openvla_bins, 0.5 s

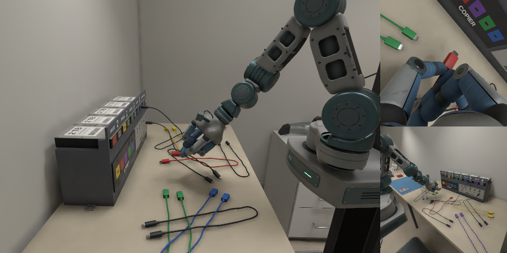R -20 84 770, -70 67 22, -2 -33 94, 0, tips 0 -7 156, -23 0 95, 0 11 156, 16 0 125. Base. Camera 434, 3 -94 -33

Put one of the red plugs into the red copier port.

78 141 87 128 129 132 0 128 128 128 128 128 128 128 128 128 128 128 128 128 128 128
